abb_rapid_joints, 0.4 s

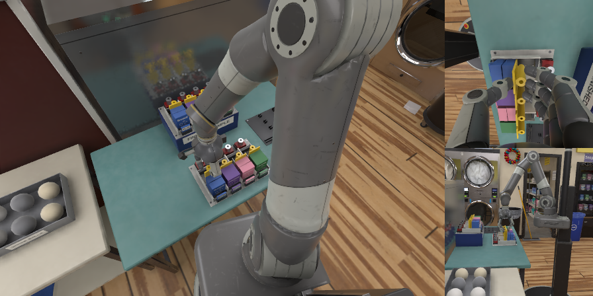R joints 18 18 34 136 -28 37 9, 403 85 993, -3 0 -100, 98 20 -3, 23, tips 0 -23 176, 30 19 177, 0 23 179, -30 19 177. Torso joints 847. Base. Head -14 56. Camera 9 139 1704, 54 -14 -83, -25 -97 0
MoveAbsJ [18.1,18.1,33.9,136.2,-27.6,36.9,9.0], vmax, fine, tool0;
g_MoveTo 22.6;
Set_thumb [0.0,-22.8,176.1];
Set_index [30.3,18.9,177.4];
Set_middle [0.0,23.1,178.9];
Set_ring [-30.3,19.2,177.3];
Set_torso [846.8];
Set_base [0.0,0.0,0.0];
Set_head [-14.4,56.0];

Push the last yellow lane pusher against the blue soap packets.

MoveAbsJ [16.1,20.4,31.9,136.4,-29.6,34.1,12.2], vmax, fine, tool0;
g_MoveTo 7.6;
Set_thumb [0.0,-19.7,175.0];
Set_index [30.3,19.7,177.4];
Set_middle [0.0,16.1,176.9];
Set_ring [-30.3,20.0,177.3];
